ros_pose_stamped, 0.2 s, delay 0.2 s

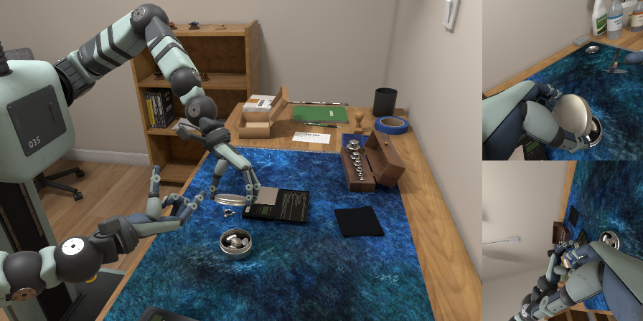R 530 -149 218, 16 82 55, 69 30 -66, 60, tips 13 -10 103, 13 88 104, 5 36 62, -9 34 55. L 593 -49 124, -6 -47 -88, -100 9 2, 68, tips 12 0 105, 17 -79 106, 3 -80 105, -10 -76 102. Camera 771 -644 562, -22 84 -49, 97 22 -5
right_pose: {position: {x: 0.5297, y: -0.1488, z: 0.2177}, orientation: {x: -0.462, y: -0.111, z: -0.369, w: 0.799}}
right_gripper: {position: 0.0599}
right_thumb: {thumb_x: 0.0126, thumb_y: -0.0102, thumb_z: 0.1034}
right_index: {index_x: 0.0126, index_y: 0.0883, index_z: 0.1041}
right_middle: {middle_x: 0.0053, middle_y: 0.0365, middle_z: 0.0620}
right_ring: {ring_x: -0.0086, ring_y: 0.0337, ring_z: 0.0550}
left_pose: {position: {x: 0.5933, y: -0.0487, z: 0.1245}, orientation: {x: 0.656, y: -0.714, z: 0.157, w: 0.186}}
left_gripper: {position: 0.0677}
left_thumb: {thumb_x: 0.0123, thumb_y: 0.0005, thumb_z: 0.1048}
left_index: {index_x: 0.0174, index_y: -0.0794, index_z: 0.1056}
left_middle: {middle_x: 0.0034, middle_y: -0.0803, middle_z: 0.1053}
left_ring: {ring_x: -0.0103, ring_y: -0.0757, ring_z: 0.1018}

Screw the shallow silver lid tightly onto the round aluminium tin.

right_pose: {position: {x: 0.5174, y: -0.1827, z: 0.2310}, orientation: {x: -0.395, y: -0.222, z: -0.431, w: 0.780}}
right_gripper: {position: 0.0601}
right_thumb: {thumb_x: 0.0127, thumb_y: -0.0102, thumb_z: 0.1034}
right_index: {index_x: 0.0126, index_y: 0.0895, index_z: 0.1040}
right_middle: {middle_x: 0.0053, middle_y: 0.0365, middle_z: 0.0621}
right_ring: {ring_x: -0.0086, ring_y: 0.0338, ring_z: 0.0546}
left_pose: {position: {x: 0.6021, y: -0.0664, z: 0.0977}, orientation: {x: 0.628, y: -0.769, z: 0.076, w: 0.093}}
left_gripper: {position: 0.0527}
left_thumb: {thumb_x: 0.0120, thumb_y: -0.0125, thumb_z: 0.1056}
left_index: {index_x: 0.0169, index_y: -0.0720, index_z: 0.1064}
left_middle: {middle_x: 0.0035, middle_y: -0.0771, middle_z: 0.1054}
left_ring: {ring_x: -0.0107, ring_y: -0.0741, ring_z: 0.1019}
